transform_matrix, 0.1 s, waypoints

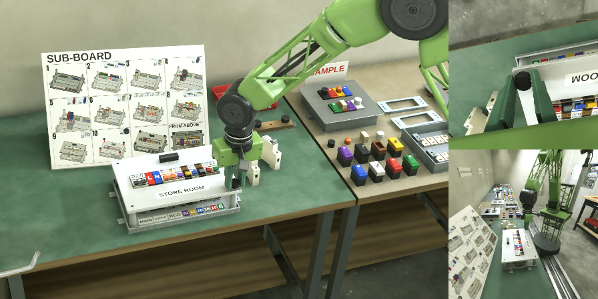R 786 108 77, 0 0 -100, 58 82 0, 23. Base. Camera 176 1213 1165, 40 -68 -61, -84 -54 5
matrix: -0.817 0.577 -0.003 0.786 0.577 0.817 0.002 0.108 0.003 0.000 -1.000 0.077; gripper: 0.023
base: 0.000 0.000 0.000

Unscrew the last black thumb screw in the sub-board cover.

matrix: -0.911 0.413 -0.003 0.787 0.413 0.911 0.001 0.107 0.003 0.000 -1.000 0.077; gripper: 0.010
